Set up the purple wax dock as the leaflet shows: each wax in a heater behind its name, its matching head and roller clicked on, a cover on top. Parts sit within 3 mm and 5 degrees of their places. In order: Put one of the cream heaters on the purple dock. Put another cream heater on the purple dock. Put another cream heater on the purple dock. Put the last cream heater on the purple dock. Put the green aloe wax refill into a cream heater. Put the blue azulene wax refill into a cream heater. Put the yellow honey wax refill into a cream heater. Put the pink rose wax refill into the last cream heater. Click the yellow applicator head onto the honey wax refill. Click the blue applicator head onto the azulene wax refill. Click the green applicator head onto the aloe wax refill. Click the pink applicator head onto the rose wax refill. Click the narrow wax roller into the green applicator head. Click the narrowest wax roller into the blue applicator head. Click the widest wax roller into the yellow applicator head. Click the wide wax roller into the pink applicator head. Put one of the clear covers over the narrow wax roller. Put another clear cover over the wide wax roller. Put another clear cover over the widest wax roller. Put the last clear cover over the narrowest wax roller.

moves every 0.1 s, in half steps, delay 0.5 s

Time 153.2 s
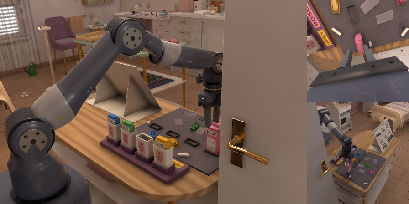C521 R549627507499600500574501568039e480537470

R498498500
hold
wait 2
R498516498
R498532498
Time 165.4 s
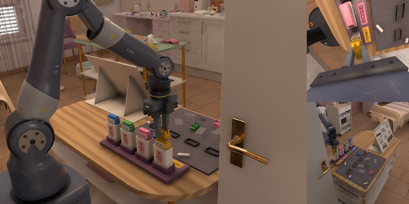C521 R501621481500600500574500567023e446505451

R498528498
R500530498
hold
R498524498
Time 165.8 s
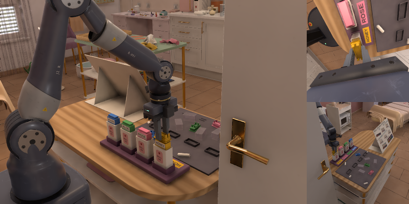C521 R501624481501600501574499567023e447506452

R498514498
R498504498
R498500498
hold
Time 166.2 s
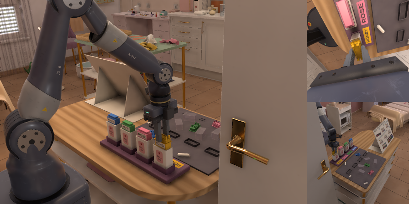C521 R501625481501600501574499567023e448506453

hold
hold
R500500498498500502515
hold
hold
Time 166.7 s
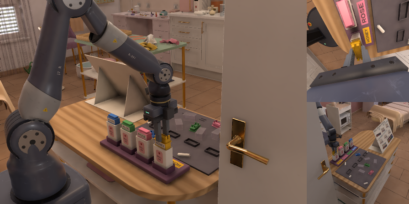C521 R501625481501600501574499567023e448506453

hold
R498496500
R498474500
R499452504502502500500
R495440529500510500500
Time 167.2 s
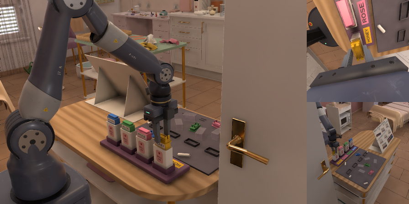C521 R501625481500600500574500567038e448506453

R491446558500520500503
R489486581500526500500
R488530591500530500500
R488552593500530500500
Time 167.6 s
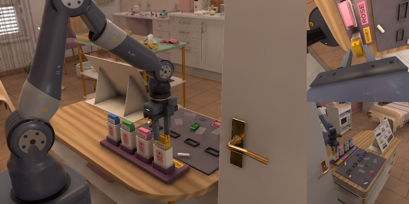C521 R501620482500600500574500567038e445505451

R488556591502530500500
R486558591502530500500
R486560591502528500500
R488562591502528500500
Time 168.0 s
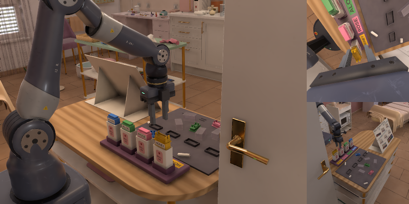C521 R499617498500600500586500552041e445506458

R490560589502528500500
R488562589502530500500
R487558583502528500500
R489548569500522500500
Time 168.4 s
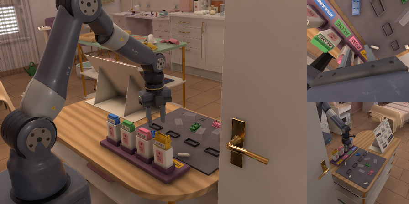C521 R496628516500600500594500534041e450512469

R493532546502514500500
R498516523502508500500
hold
R500498498
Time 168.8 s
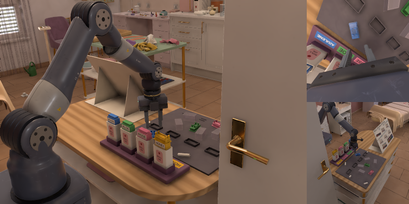C521 R493643538500600500600500510041e455528488

hold
R500502498
R500514498
R500528498
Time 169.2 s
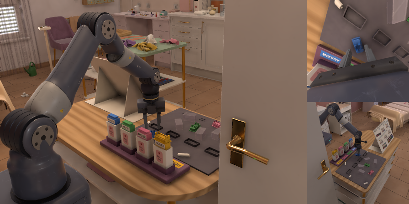C521 R492648545500600500600500503041e455533493

R500534498
R500532498
R500518498
hold
hold
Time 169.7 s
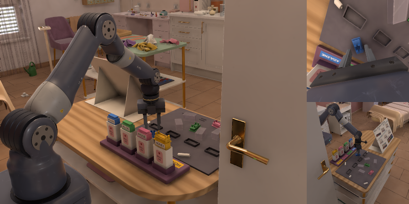C521 R492650545500600500600500503041e456534494

R500498498500502500460
hold
hold
hold
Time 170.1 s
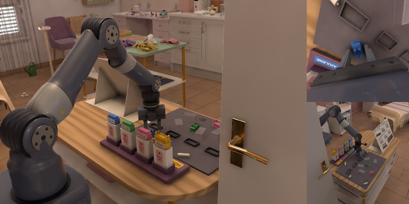C521 R492656545500600500600500503041e457537496

hold
hold
R497496496500498500500
R491480493500494500500
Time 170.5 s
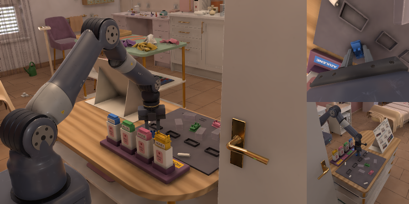C521 R492656545500600500600500502024e457537496

R480462491502490500500
R463442486502480500500
R446430480500472502500
R440424479498468502500
R442424479498468500500
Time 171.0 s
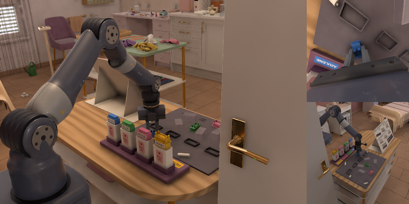C521 R492656545500600500600500503023e457536495

R440424477500468500500
R440424477500468500500
R442430477498468500500
R442440477498468500500
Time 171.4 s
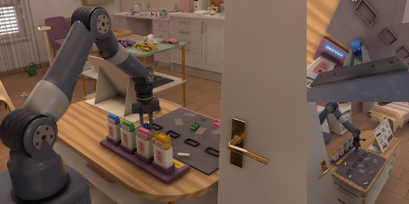C521 R483642542500600501598500520023e448524488

R440464477500468502500
R444488479500470502500
R457502485500476500500
R472506490500484500500
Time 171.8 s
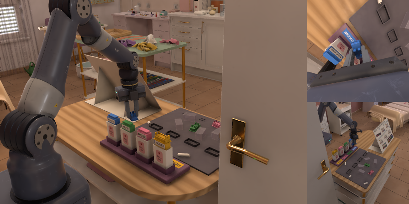C521 R470626537501600500590499543023e437512478

R485504494500492502500
R495500497
R501500496500500500500
R502500498
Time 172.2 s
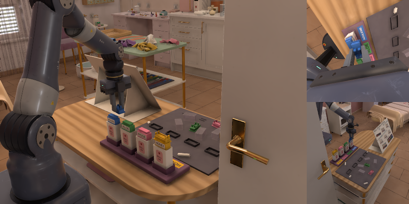C521 R457619533500600500577500563023e430507472

hold
hold
hold
hold
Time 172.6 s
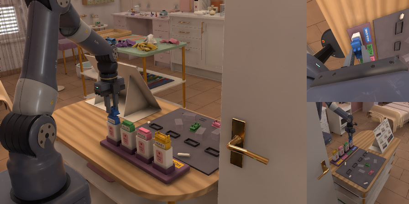C521 R454620532500600500574500567023e429507472

R500508498
R500518500
R500524500
R500524498
R500526498
R500532498
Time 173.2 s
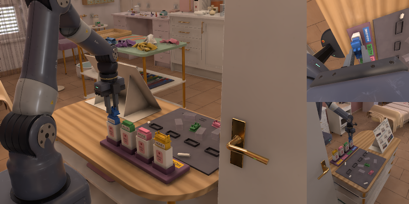C521 R454621532500600500574500567023e429507472

hold
hold
R499512496
R499502496
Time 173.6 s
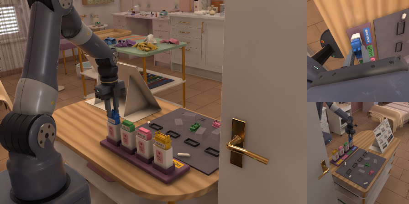C521 R454625532500600500574500567023e430508475

R500500498
hold
hold
R500500498500500500515
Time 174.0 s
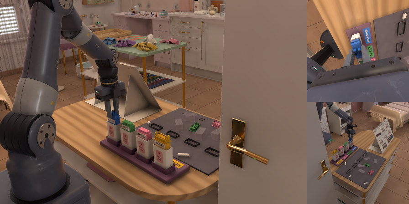C521 R454625532500600501574499567023e430508475

hold
hold
R502498498
hold
hold
